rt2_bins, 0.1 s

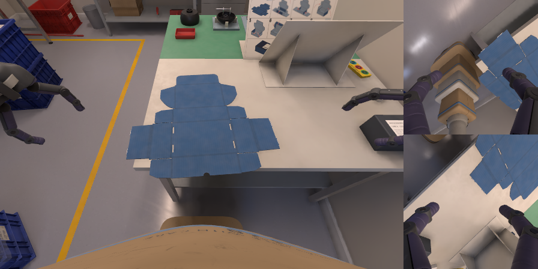R 322 -366 1040, 32 29 -90, 58 69 43, 92, tips 0 -57 146, 0 52 147. L 337 338 1023, 6 -13 -99, 81 -58 12, 92, tips 0 57 146, 0 -52 147. Base. Head 0 56. Camera 92 0 1338, 56 0 -83, 0 -100 0

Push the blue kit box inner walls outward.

0 131 126 126 137 127 117 101 128 130 128 128 126 128 132 125 126 125 130 142 100 128 126 128 128 131 128 128 128 128 128 128
